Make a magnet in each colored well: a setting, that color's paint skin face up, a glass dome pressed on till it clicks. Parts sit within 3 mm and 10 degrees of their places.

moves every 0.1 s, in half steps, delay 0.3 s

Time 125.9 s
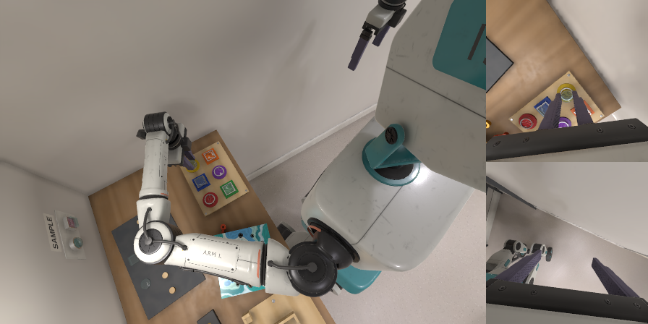C566 R590656408500600500570500571128e660604385 L440701335507600500501500600028e447633261

L500506500501500510500
L501510499501500510500
L503516500500500506500
L503524500
L501530499
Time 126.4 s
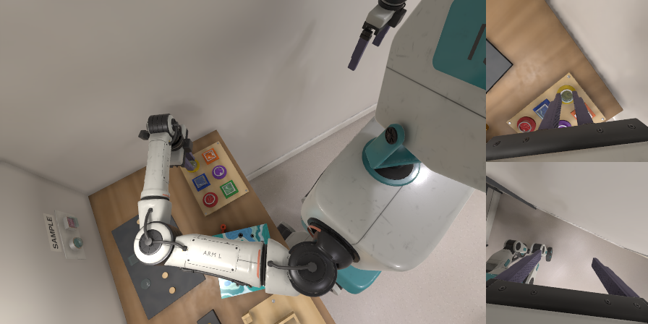C566 R591656408500600500570500571128e660604385 L439702335501600501501499600028e447634260

L501530499
hold
hold
L501510499
L500496500
L500494500500500500500
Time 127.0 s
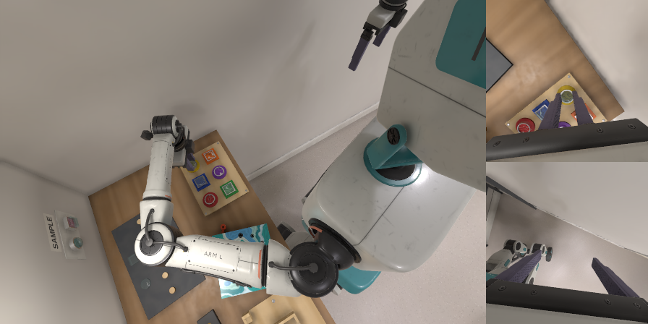C566 R591656408500600500570500571128e660604385 L440703335500600501501499600028e447634260

hold
hold
hold
L500502500
L501504501500500500512
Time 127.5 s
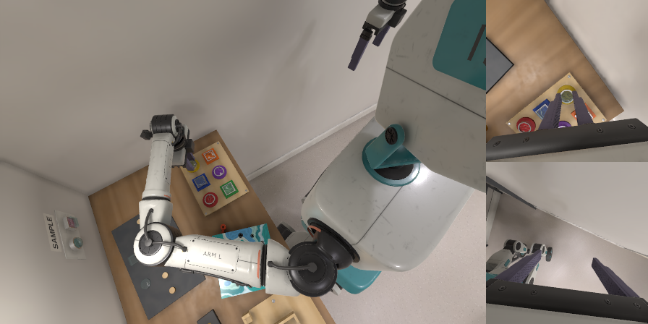C566 R590656408500600500570500571128e660604385 L439702335500600500501500600028e447633260

hold
L500502500
hold
L500498500
L500482500
L500466497
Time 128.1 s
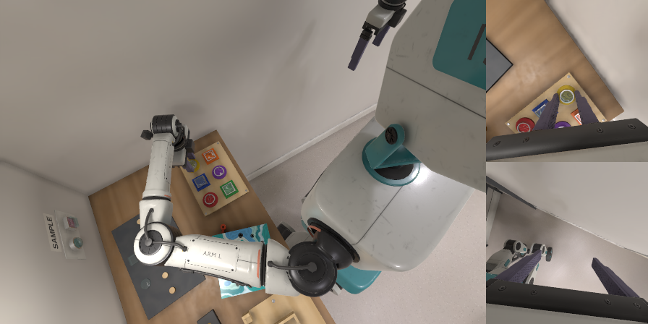C566 R590656408500600500570500571128e660604385 L440703335500600500501500600040e447634260

L491456483500496500500
L483454466500490500500
L470464442499486499500
L462476422499484499500
L456488414500482500500
